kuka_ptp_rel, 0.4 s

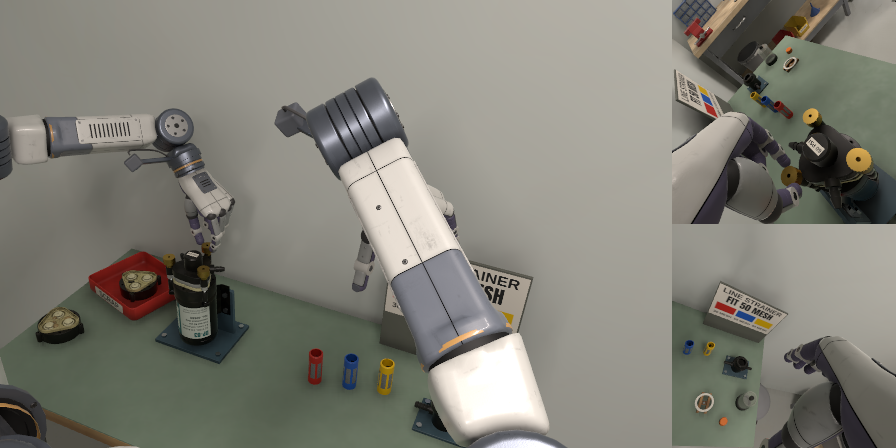R joints 104 53 -69 113 -101 98 -123, 513 -215 473, 0 0 -100, 100 0 0, 96, tips 15 -12 123, 21 106 124, 4 106 125, -13 107 122, -28 104 102. L joints 86 46 -93 63 126 -74 -77, 619 285 212, -1 1 -100, -6 100 1, 10, tips 15 -29 124, 15 -65 125, 7 -45 63, -10 -43 56, -22 -42 51. Torso joints 761. Camera 13 -544 875, 66 55 -52, 67 -74 6

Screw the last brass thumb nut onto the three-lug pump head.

R: PTP_REL {A1 -0.06, A2 -0.07, A3 -0.08, A4 0.11, A5 -0.10, A6 -0.03, A7 0.16}
L: PTP_REL {A1 8.11, A2 8.04, A3 -12.19, A4 19.33, A5 -18.82, A6 24.52, A7 49.13}
L: GRIP(12.2)
L: SET_thumb({thumb_x -0.1, thumb_y 2.2, thumb_z 0.5})
L: SET_index({index_x 0.0, index_y -1.3, index_z 0.6})
L: SET_middle({middle_x 0.1, middle_y -0.1, middle_z 4.8})
L: SET_ring({ring_x -0.2, ring_y 0.5, ring_z 3.0})
L: SET_little({little_x -0.9, little_y -0.3, little_z 1.4})
SET_torso({t1 1.1})
